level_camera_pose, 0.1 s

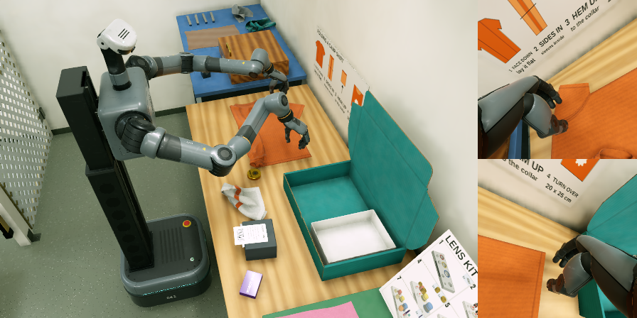R 171 1107 1261, -14 99 2, 97 15 -18, 35, tips 17 21 123, 26 73 125, 6 73 124, -15 73 121. L 125 1103 1617, -9 100 -3, -95 -9 -31, 35, tips 17 -21 123, 26 -73 124, 6 -73 124, -15 -73 121. Base. Camera 1214, -4 69 72, 100 6 0
R543777565486599502597515482035t500500500i500500500m500500500r500500500 L531776654491600497405491469035t500500500i500500500m500500500r500500500 B500500500

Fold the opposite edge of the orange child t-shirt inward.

R543777566486599502597515482035r501499500 Li499501500 B545500504
